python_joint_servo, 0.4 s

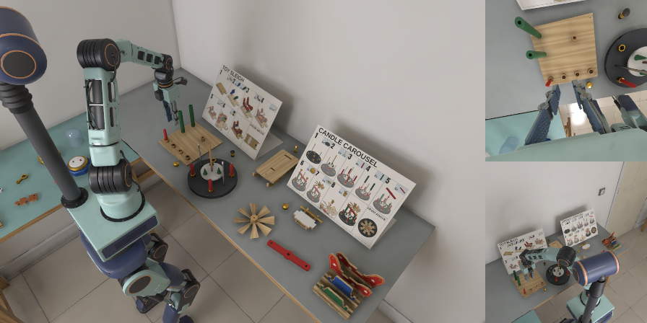R joints -52 29 -21 101 12 53 21, 428 286 180, 0 -1 -100, 9 -100 1, 32. Torso joints 390. Base. Camera -142 -784 1148, 47 50 -73, 73 -68 0
arm.servo_j([-0.903, 0.502, -0.360, 1.758, 0.208, 0.927, 0.367])
arm.gripper.move(0.032)
torso.move(0.390)
base.move(0.000, 0.000, 0.000)

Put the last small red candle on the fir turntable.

arm.servo_j([-0.998, 0.630, -0.354, 1.690, 0.267, 0.870, 0.444])
